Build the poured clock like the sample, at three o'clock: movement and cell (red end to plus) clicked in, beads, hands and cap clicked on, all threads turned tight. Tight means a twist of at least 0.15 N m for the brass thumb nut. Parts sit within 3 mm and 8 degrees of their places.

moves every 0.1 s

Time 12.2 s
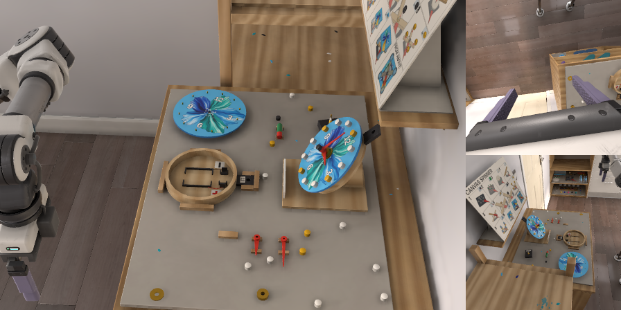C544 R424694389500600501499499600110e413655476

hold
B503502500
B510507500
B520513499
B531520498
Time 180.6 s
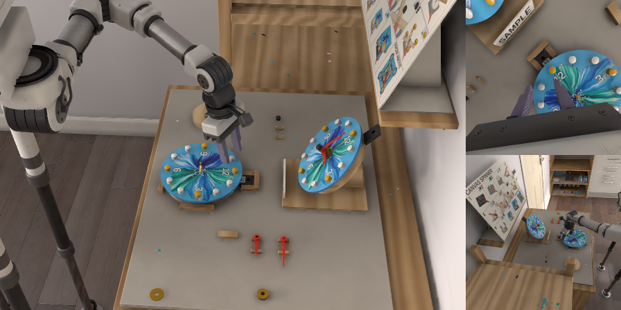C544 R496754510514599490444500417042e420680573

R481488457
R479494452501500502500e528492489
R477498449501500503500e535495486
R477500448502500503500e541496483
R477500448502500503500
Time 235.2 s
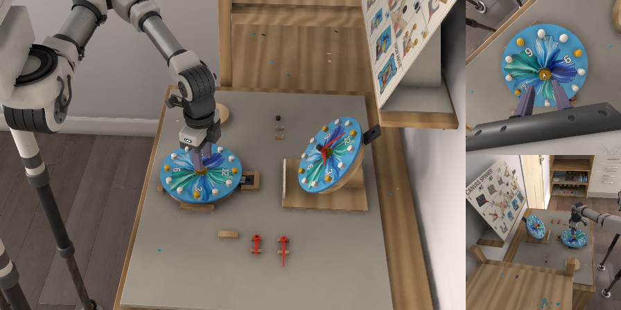C544 R480749501500600500539500592035e424670570

R522488467500460500500
R526494463499454500500
R526497462499453500500
R526499462499453500500
R525500462500453500500
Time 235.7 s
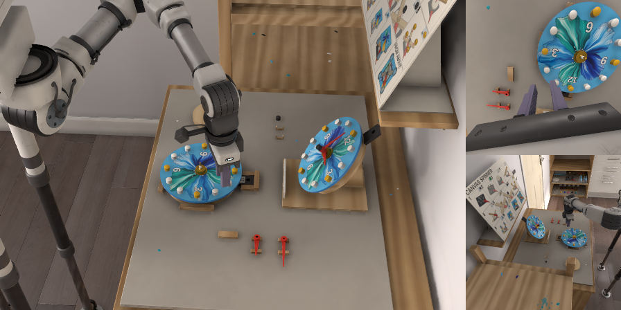C544 R493746482499600500462500593026e446665558

R525500462500453500500
R525501462499453499500
R526504462499453499500
R525509464499454500500
R523518466499458500500
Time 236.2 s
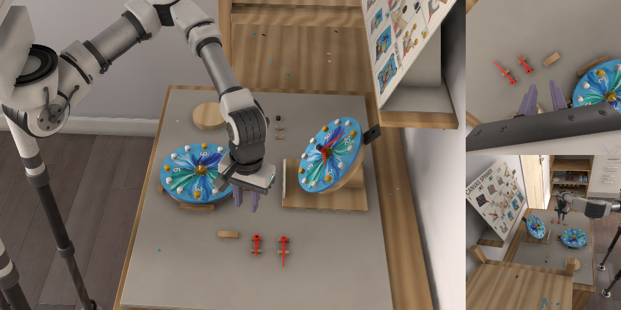C544 R506749464499600500407499536026e464664542

R520526471500463500500
R513527482500476499500
R506521491500489499500
R501512499
hold
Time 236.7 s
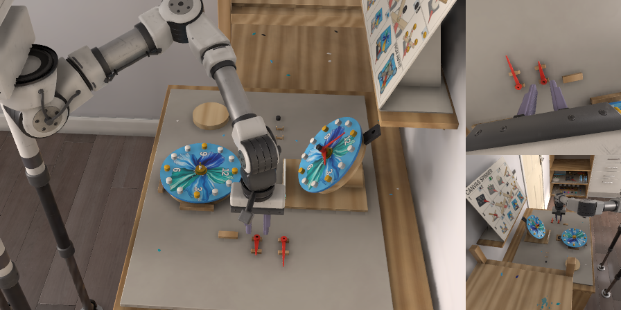C544 R511759457500600500400500508026e473669532

R500501500499500500500
hold
hold
hold
R500506500
R499512500500499500500
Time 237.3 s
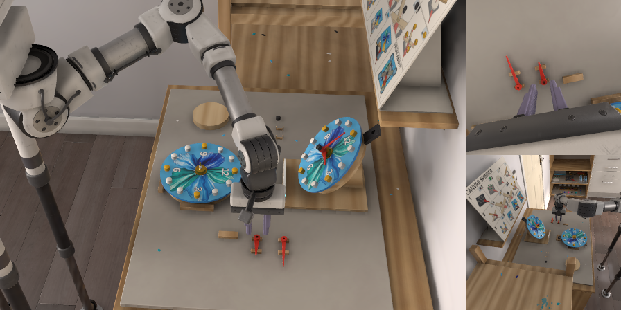C544 R511760457500600500400500508026e473670533

R499515500
R500512500
R500508500
R500505500
R500503500
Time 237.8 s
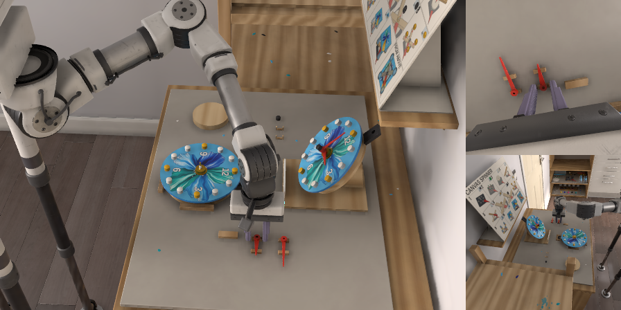C544 R511765457500600500400500507026e474672532

hold
hold
R500500500500500500474
hold
hold
hold
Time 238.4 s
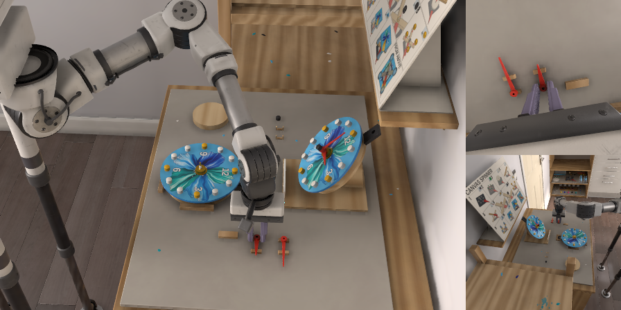C544 R511766457500600500400500507013e474673532

hold
hold
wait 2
R500489501
R499477502
R495466507
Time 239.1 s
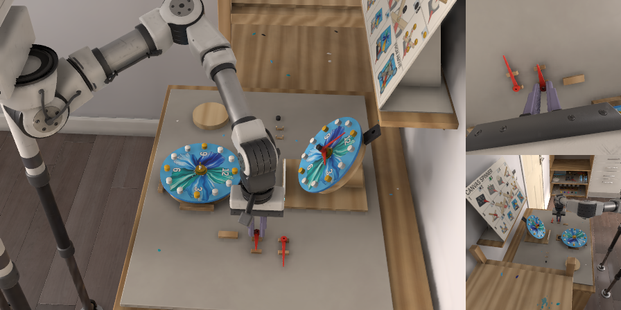C544 R511760458500600499400500507013e473670533

R490463514
R483467525e475489528
R477474534e470495534
R473485541e463495539
R471492544e461502539
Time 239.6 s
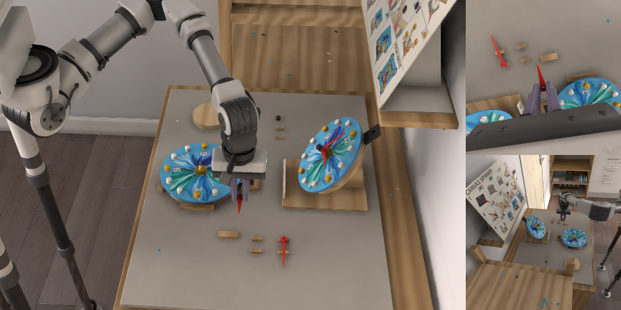C544 R500747473500600499400500507013e459664547

R469498545e458512540
R469500545501501501500e455511538
R470501545
R470501544
R471504542
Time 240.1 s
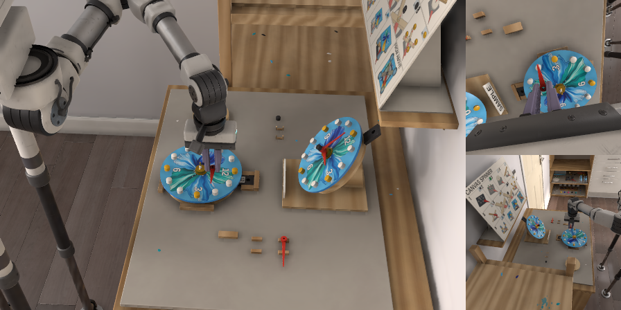C544 R484746495500600500400500508013e435667565

R474506538
R482508527
R491509514
R497507505
hold
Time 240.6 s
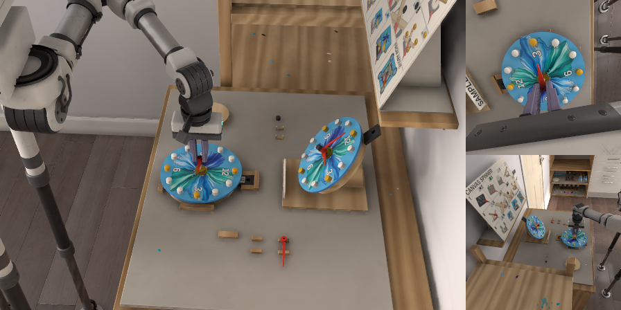C544 R478750504499600500400499508013e421668570

hold
hold
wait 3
R500503500
R500505500500499500500
R500508499
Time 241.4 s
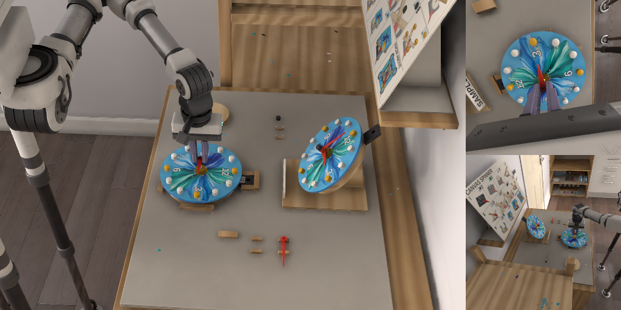C544 R478751504499600500400500508013e421668570

R500509499
R500509500
R500509501
R500509501
R500509500
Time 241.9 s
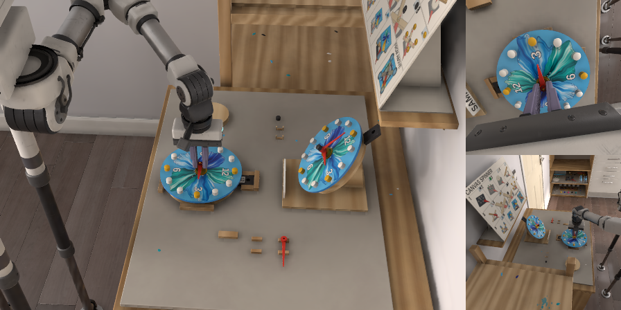C544 R478755504499600500400499507013e422671570

R500509500
R500509500
R501508500
R501508500500500500500
R500505500
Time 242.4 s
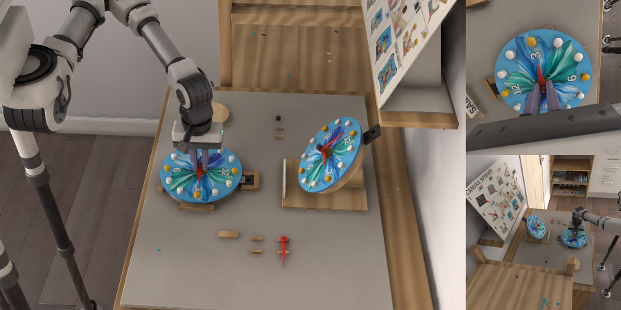C544 R478757504500600500400500507013e423671570

R500502500
R501500500
R501498500
R501497500
hold
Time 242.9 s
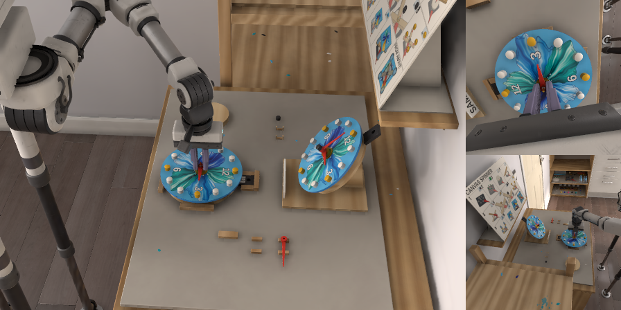C544 R478757504500600500400500507013e423671570

hold
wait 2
R500500500
R500502500500500500512
hold
hold
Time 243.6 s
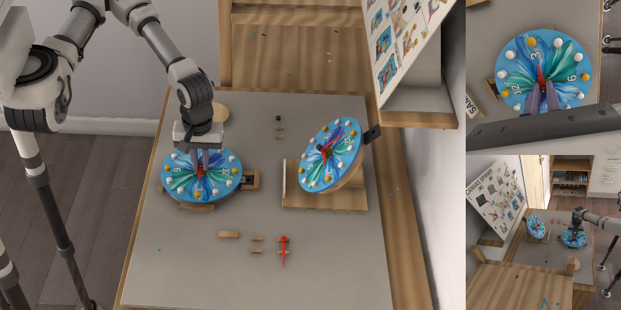C544 R478757504499600500400499507013e423671570

hold
hold
hold
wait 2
R499491500
R500483499
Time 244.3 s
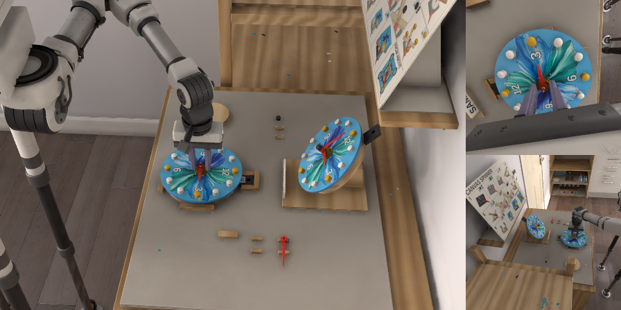C544 R478756504500600500400500507025e423671570

R506481494
R513485487
R524490476
R532494467
R537497461
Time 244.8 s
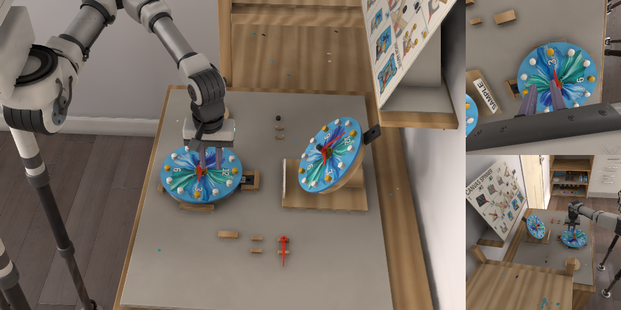C544 R487749496499600500400499507025e434668565

R538499460
R538499460
R538500461
R538500460
R538500460
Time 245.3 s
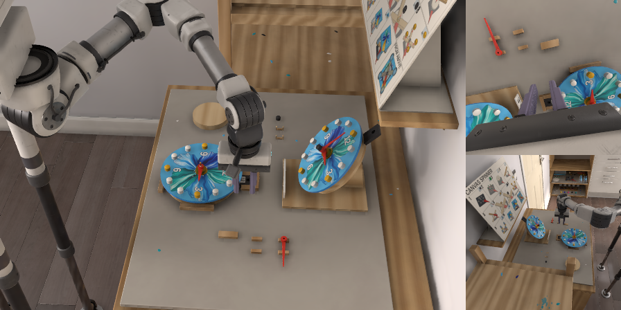C544 R506749476499600500400499507025e459670550

R538502461
R537507463
R533515466
R528521472
R518523482
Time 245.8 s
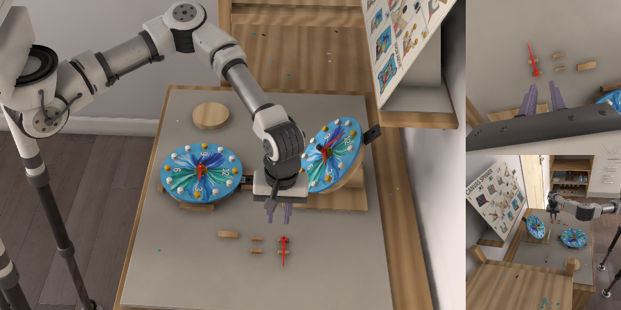C544 R524754458499600501400499507025e475677531

R509519492
R502511499
R500504500
hold
hold
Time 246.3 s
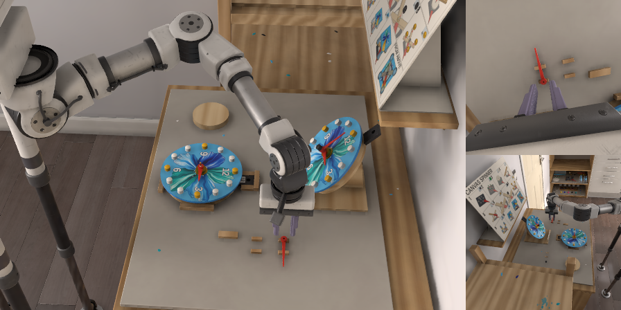C544 R526759456500600500400499507025e477680529

hold
R500506500
R500512500
R500515500
R499513500
R499509500
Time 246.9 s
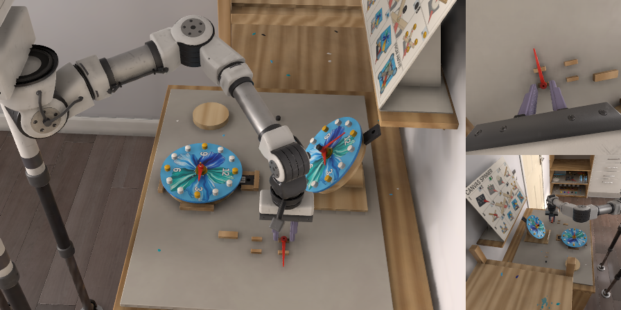C544 R526764456500600500400499507025e478682529

R500505500
hold
hold
R500500500500500500475
hold
hold
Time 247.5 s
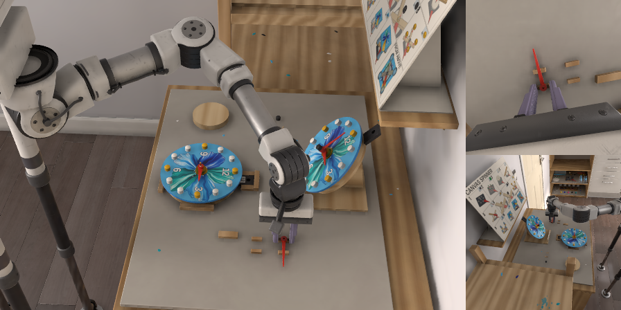C544 R526766456500600500400500507022e478683529

hold
hold
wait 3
R499490501
R498479502500499500500
R494467506499495500500
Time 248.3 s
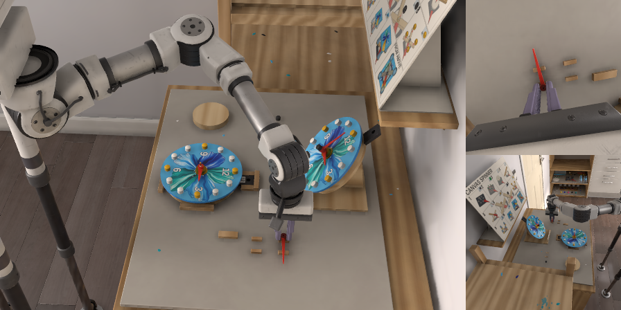C544 R526762456500600500400500507013e477681529

R488462512499489500500
R480466521500480500500
R473474528500474500500
R467484534500469501500
R465491538500466501500
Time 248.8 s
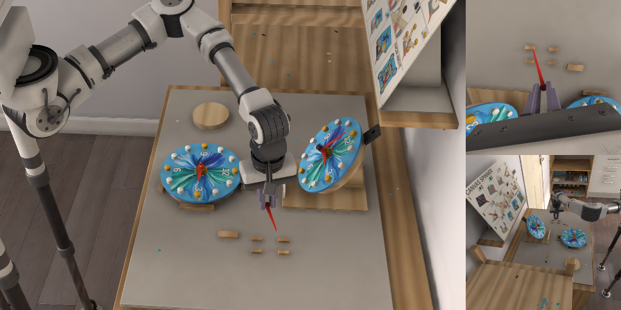C544 R515747467500600500404500472013e466669542

R463497539500464501500
R462500539500464500500
R462501539500464500500e457497535
R462500540500464501500e455506535
R463501540499464501500e451504532
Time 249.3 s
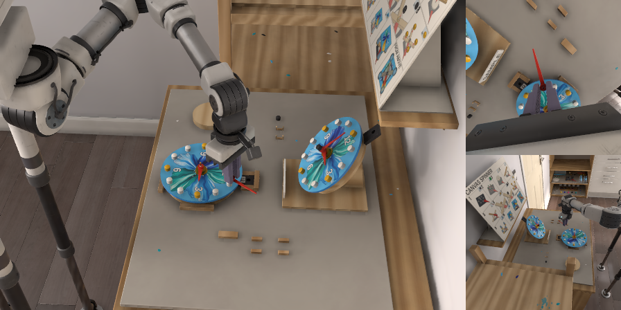C544 R495746487500600500440500420013e445665559

R464502539500464501500e450495525
R466503536500466500500
R469505532500470500500e454502518
R478508522500480500500e468513515
R488510512500489501500e485517510
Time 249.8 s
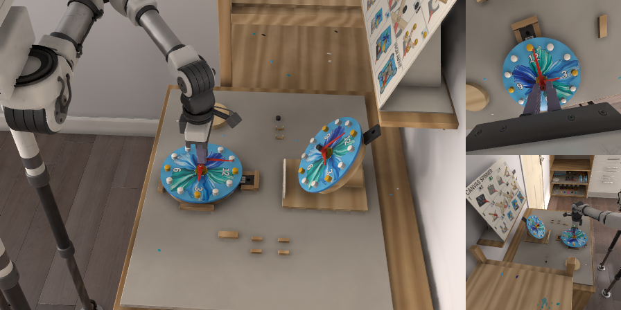C544 R479748503501600499489500401013e421666569

R496507505e497511504
hold
hold
hold
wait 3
R500502500
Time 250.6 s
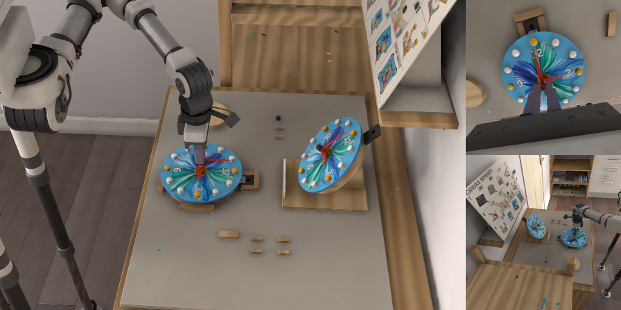C544 R478750505500600500492500400013e421669571

R500505500
R500508500
R500509500
R501509500
R500509500
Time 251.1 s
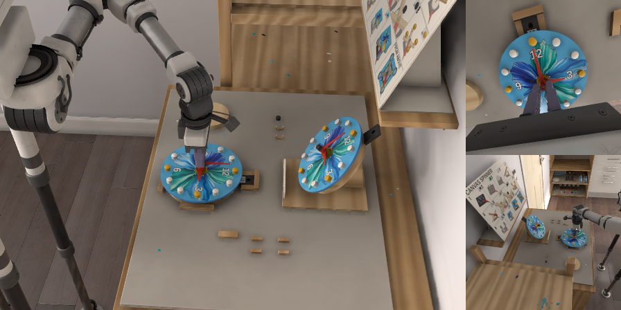C544 R478753504500600500492500400013e422671571

R500510500
R500510500
R500509500
hold
R500506501
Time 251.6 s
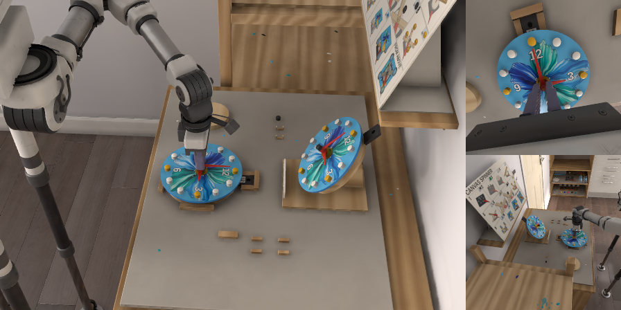C544 R478755504500600500492500400013e422671571

R500502501
R500500500
R500497500
hold
hold
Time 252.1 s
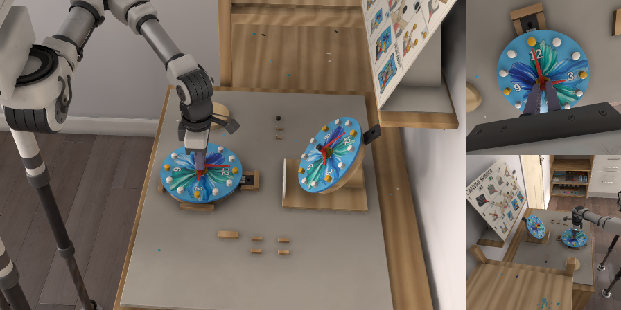C544 R478755504500600500492500400013e422671571

hold
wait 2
R500500500
R500502500500500500512
hold
hold
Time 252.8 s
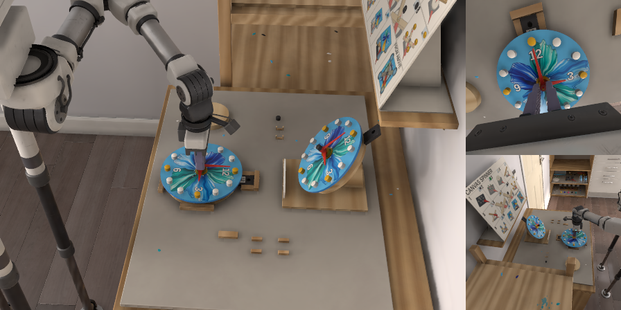C544 R478755504500600500492500400013e422671571

hold
hold
hold
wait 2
R500493501
R502486503
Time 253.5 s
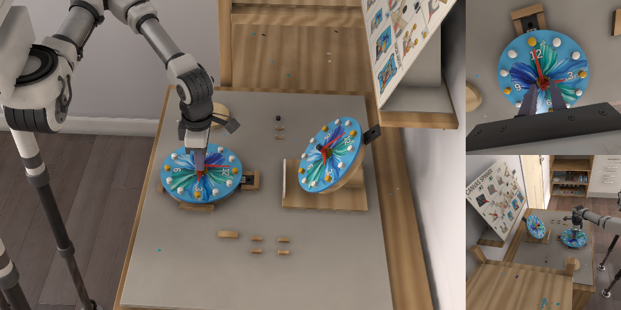C544 R478753505500600500492500400025e422671571

R511484513
R522488524
R531493534
R536497539
R538499542
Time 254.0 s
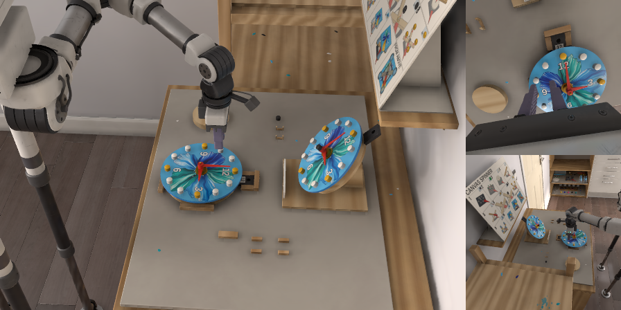C544 R491749519500600499492499400025e420670571

R539499542
R539500543
R539500543
R539500543
R539500542
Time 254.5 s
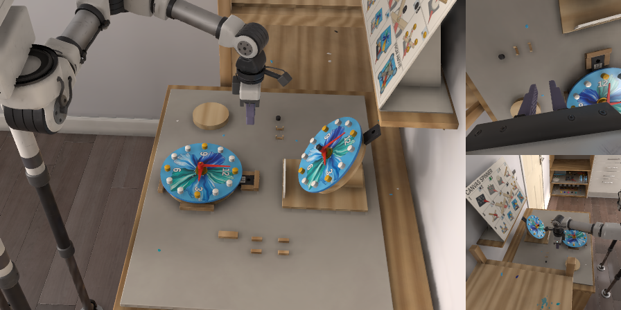C544 R511749541499600499492499400025e426674570

R538503542
R537507541
R533516536
R528524530
R518526520
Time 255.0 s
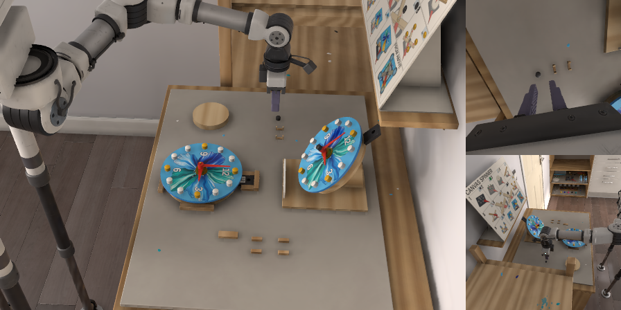C544 R527756559499600499492499400025e438681567

R509521509
R503513502
hold
hold
hold
hold
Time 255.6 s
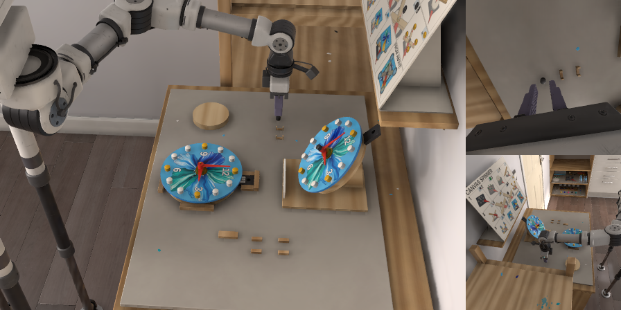C544 R528760561500600500492499400025e440685566

R500507500
R501514500
R501517500
R501514500
R500509500
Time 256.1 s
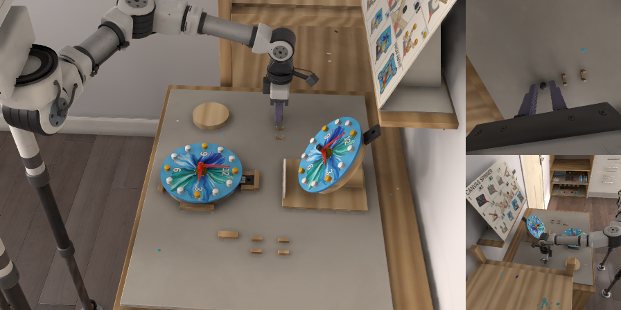C544 R529766561500600499492499400025e441688566

R500506500
hold
hold
hold
R500500500500500500475
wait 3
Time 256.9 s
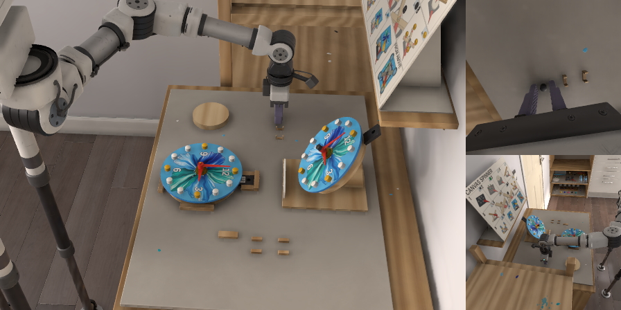C544 R529767561500600500492500400016e441689566

hold
hold
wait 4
R499488499
R498474498
R494462493
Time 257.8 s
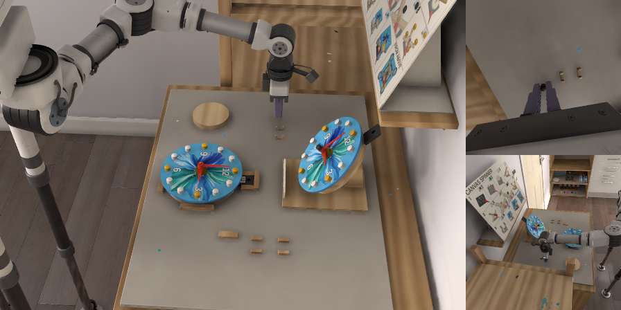C544 R528761560500600500492500400012e440686566

R488458487
R479463476
R470471469e475482508
R464483461e474486508
R462492458
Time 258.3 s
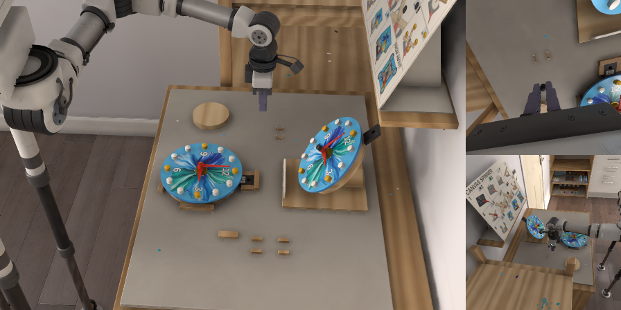C544 R515746546500600500492500400012e430675569

R461498456
R460500456
R460501455
R459501455
R460501456
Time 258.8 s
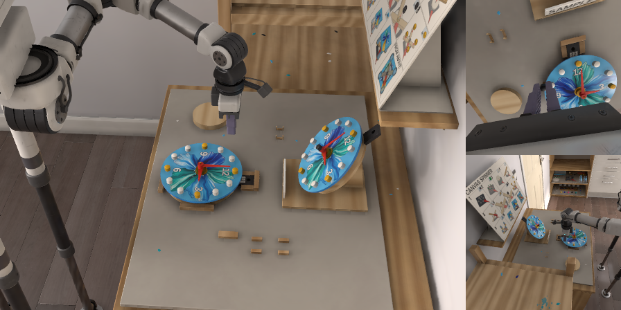C544 R495746523500600500492500400012e421670571

R461502457
R463503458
R465506461
R475509472
R486510485
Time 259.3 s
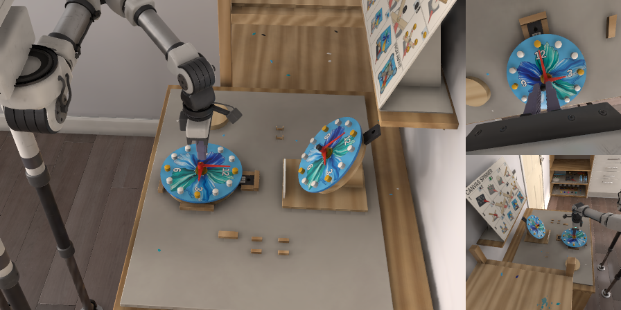C544 R479748505500600500492500400012e420667570

R495507494
hold
hold
hold
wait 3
R500502500
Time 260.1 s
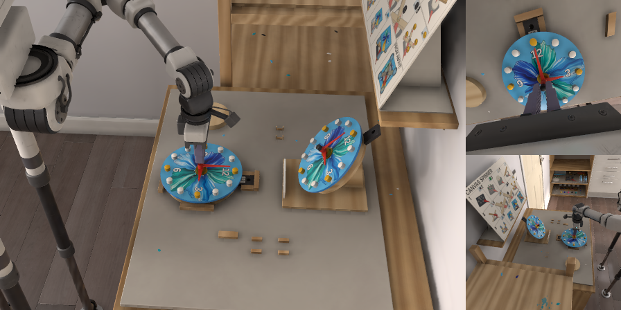C544 R478750504500600500492500400012e421668570

R500505500
R500508500
R500510500
R500510500
R500509500
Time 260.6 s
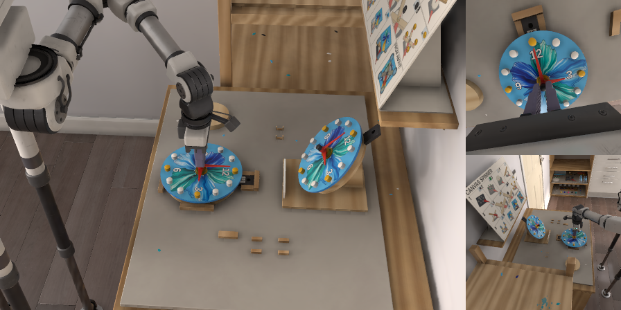C544 R478753504500600500492500400012e422669570

R500511500
R500514501
hold
R500512501
R500507501
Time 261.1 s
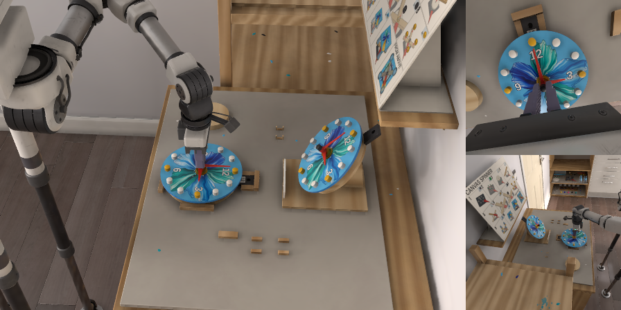C544 R478754504500600500492500400012e422670570

R500502500
R500499500
R500496500
hold
R500496501
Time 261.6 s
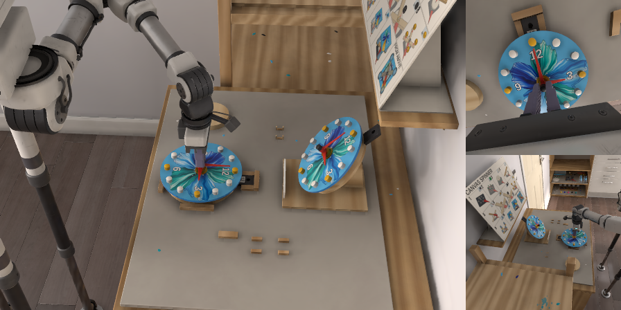C544 R478753504500600500492500400012e422669570

hold
hold
R500499500
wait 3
R500503500
R500506500500500499513
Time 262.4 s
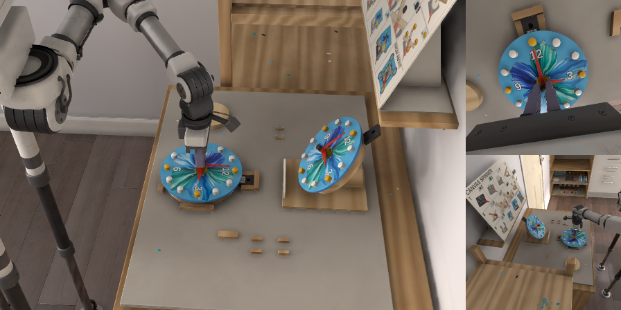C544 R478754504500600500492500400012e422669570

hold
hold
hold
R500501500
hold
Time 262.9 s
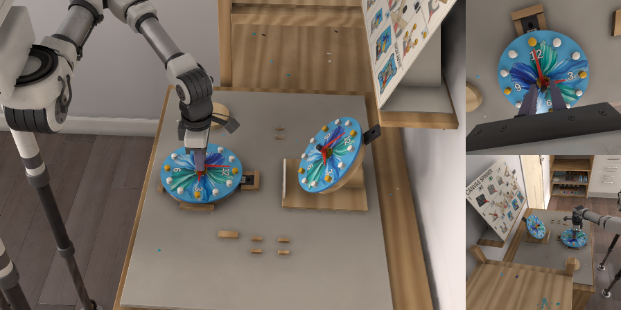C544 R478754504501600500492500400025e422670570

hold
hold
R500488500
R499474499500500500540
R497459494500500500540
R495451489500500501540e494482496
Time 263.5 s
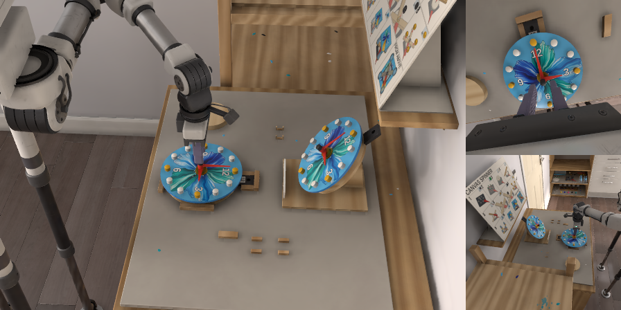C544 R478745504501600500492500400034e419665570

R494446486500500501540e498495499
R494448487500500500540e500497498
R494460489500500500540e499493498
R496473492500500501540e501491497
R498487496500500501540
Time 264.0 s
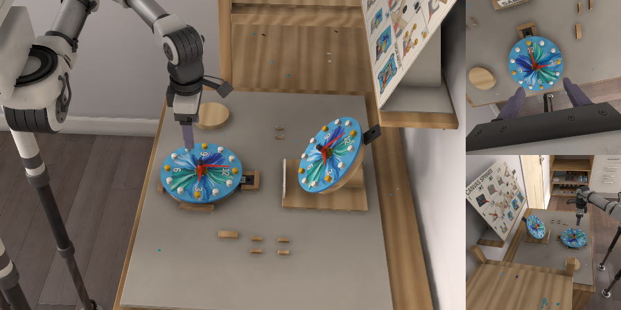C544 R475723498500600500492500400083e418661568

R500495499500500500527
hold
hold
hold
hold
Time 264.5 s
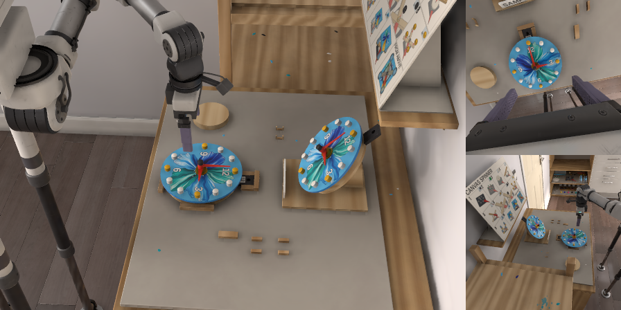C544 R475722498500600500492500400110e419660568

hold
hold
hold
hold
hold
